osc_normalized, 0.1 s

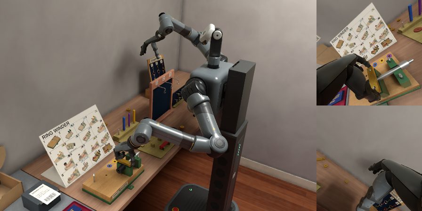R 501 -67 432, 0 0 -100, 100 0 0, 96, tips 17 -13 122, 29 106 123, 6 107 125, -18 107 121. L 237 564 122, 1 1 -100, -99 -13 -1, 51, tips 18 0 124, 28 -92 125, 6 -45 63, -14 -43 56. Base. Camera -501 1527 1069, 44 -76 -47, -85 -52 4

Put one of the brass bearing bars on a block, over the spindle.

[0.000, 0.000, 0.000, 0.000, 0.000, 0.000, -1.00, 0.000, 0.000, 0.000, 0.000, 0.000, 0.000, 0.000, 0.000, 0.000, 0.000, 0.000, 0.000, 0.006, -0.001, -0.016, 0.000, 0.000, 0.000, 0.25, 0.000, 0.000, 0.000, 0.000, 0.000, 0.000, 0.000, 0.000, 0.000, 0.000, 0.000, 0.000, 0.000, 0.000, 0.000]
